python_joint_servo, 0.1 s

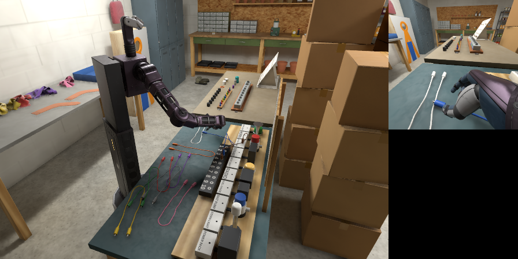R joints 5 52 -10 72 108 -68 -37, 397 -312 52, -26 59 -77, 92 40 0, 18, tips 13 18 104, 13 61 106, 6 37 62, -8 33 56, -18 32 50. Torso joints 743. Base. Camera -483 -1382 838, 50 71 -50, 81 -59 -2
arm.servo_j([0.087, 0.904, -0.179, 1.253, 1.892, -1.182, -0.637])
arm.gripper.move(0.018)
arm.move_thumb(0.013, 0.018, 0.104)
arm.move_index(0.013, 0.061, 0.106)
arm.move_middle(0.006, 0.037, 0.062)
arm.move_ring(-0.008, 0.033, 0.056)
arm.move_little(-0.018, 0.032, 0.050)
torso.move(0.743)
base.move(0.000, 0.000, 0.000)

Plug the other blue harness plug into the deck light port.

arm.servo_j([0.073, 0.888, -0.182, 1.257, 1.883, -1.165, -0.644])
arm.move_thumb(0.012, 0.018, 0.104)
arm.move_index(0.013, 0.059, 0.105)
arm.move_little(-0.017, 0.032, 0.050)
